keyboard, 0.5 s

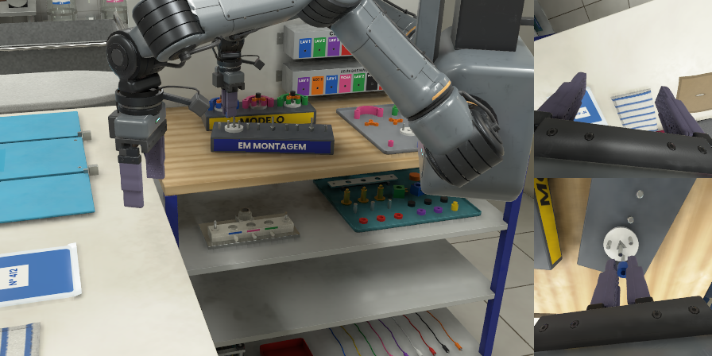R -94 661 1880, 0 100 0, 49 0 -87, 15. L -180 464 972, 0 100 0, -17 0 -99, 94. Base. Camera 770, 1 42 91, 100 -2 0

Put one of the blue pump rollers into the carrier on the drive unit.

R> f27 x4
